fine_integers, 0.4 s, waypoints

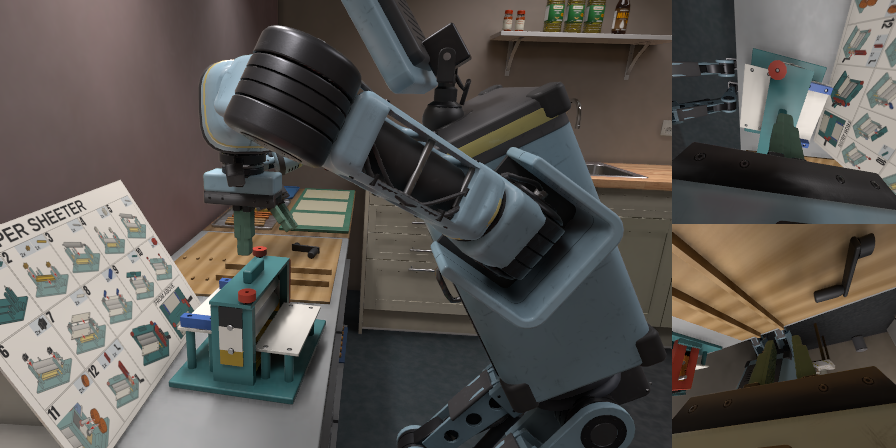R 446 -367 118, -61 25 -75, -32 -94 -5, 23. L 440 127 224, 0 0 -100, 99 -11 0, 0. Base. Camera 256 834 471, 5 -96 -27, -100 -6 3
44563,-36680,11764,-27602,4336,10294,2312,44023,12714,22383,23359,21000,-55,0,0,0,0

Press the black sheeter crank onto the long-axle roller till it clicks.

44475,-45348,8465,-29681,3251,7293,2312,44918,20711,21821,23380,21032,-19,0,1,-9,3
